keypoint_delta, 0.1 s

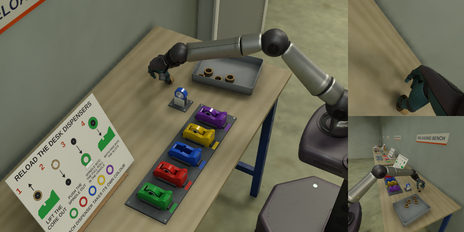R -53 1415 1599, 13 97 22, -87 0 50, 28, tips 15 17 124, 15 77 126, 6 44 74, -10 40 66, -22 39 59. Base. Camera 1440, 0 72 70, 100 0 0

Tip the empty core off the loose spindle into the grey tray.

R500501501496499501504499497t500503500i500497500m500500500r500500500l500500500 B500500500
